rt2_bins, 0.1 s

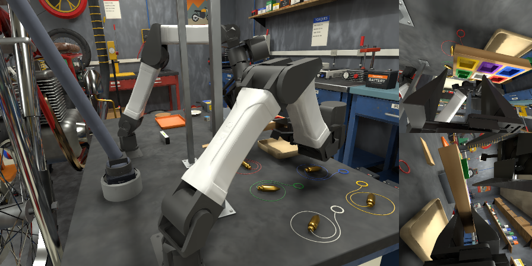R 480 -20 110, 3 100 1, -1 -1 100, 22. L 412 36 144, -1 -51 -86, 100 -4 1, 75. Camera -23 -605 347, 36 87 -33, 91 -40 -6

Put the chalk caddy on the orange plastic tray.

0 128 128 128 128 128 128 215 128 129 128 127 128 128 0
